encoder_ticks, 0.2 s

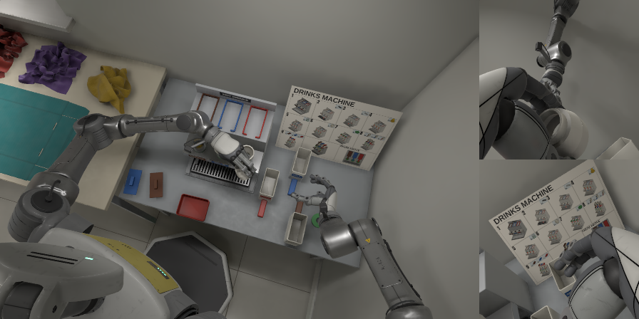R joints 100 83 -128 111 -106 1 -75, 573 -253 316, 9 80 -60, 91 -31 -28, 78, tips 11 4 134, 26 98 136, 7 98 136, -11 44 71. L joints 40 39 -44 109 119 -40 -60, 521 -56 280, -7 -72 -69, 6 68 -73, 51, tips 13 -18 134, 26 -86 136, 7 -85 135, -11 -46 60. Torso joints 782. Base. Camera 258 -215 1271, 27 19 -94, 56 -83 0
3187,2998,591,3311,843,2055,1190,78,11,4,134,26,98,136,7,98,136,-11,44,71,2502,2487,1545,3283,3405,1590,1370,51,13,-18,134,26,-86,136,7,-85,135,-11,-46,60,782,0,0,2048

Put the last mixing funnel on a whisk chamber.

3181,2972,568,3297,825,1929,1266,78,11,4,134,26,98,136,7,98,136,-11,43,70,2453,2460,1643,3249,3507,1547,1284,37,13,-32,132,25,-78,134,7,-78,134,-11,-46,60,782,0,0,2048
